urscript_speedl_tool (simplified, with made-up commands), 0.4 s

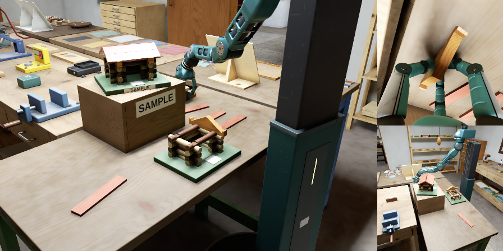R -13 621 1613, 0 100 0, 76 0 -65, 24, tips 0 -22 153, 17 10 152, -16 9 152. Base. Camera 648, 0 44 90, 100 -1 0

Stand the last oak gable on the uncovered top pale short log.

speedl(in_tool([0.000, 0.000, -0.025, 0.00, 0.00, 0.00]), a=5)
rq_move(239)
set_thumb([0.000, 0.000, 0.000])
set_index([0.000, 0.000, 0.000])
set_middle([0.000, 0.000, 0.000])
set_base([0.000, 0.000, 0.000])
